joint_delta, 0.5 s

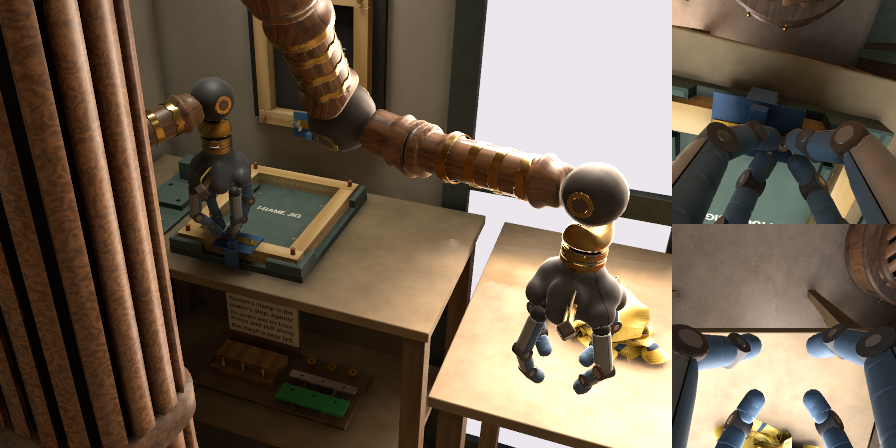R joints -17 39 112 114 145 95 25, 267 -606 138, 0 0 -100, 63 77 0, 65, tips 0 -42 179, 42 0 179, 0 42 179, -42 0 179. L joints -38 -11 17 109 3 -99 -4, 441 125 68, 0 0 -100, -90 44 0, 13, tips 0 16 178, 18 0 179, 6 -17 178, -18 0 179. Torso joints 604. Base. Camera -626 -723 895, 75 41 -52, 48 -88 -1

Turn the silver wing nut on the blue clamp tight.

R500500500500500500500501t500500500i499500500m500500500r500500500 L522498504534516466554498t500500498i502500500m507502497r498500500 B500500500
